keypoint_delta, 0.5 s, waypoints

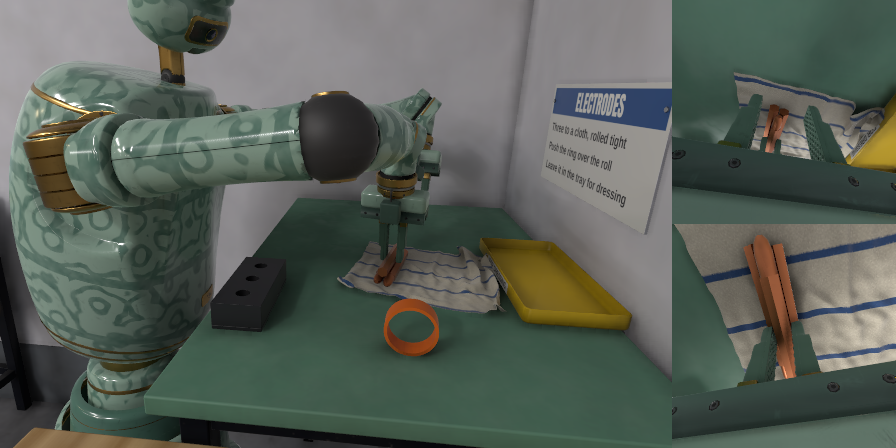R 110 290 753, 3 99 11, 94 1 -33, 18. L 159 242 908, -11 94 -32, 95 0 -33, 46. Base. Camera 1184, 1 30 95, 100 -3 0

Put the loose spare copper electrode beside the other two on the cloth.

R499502500518499494484499506 L500500500500499500500500500 B500500500
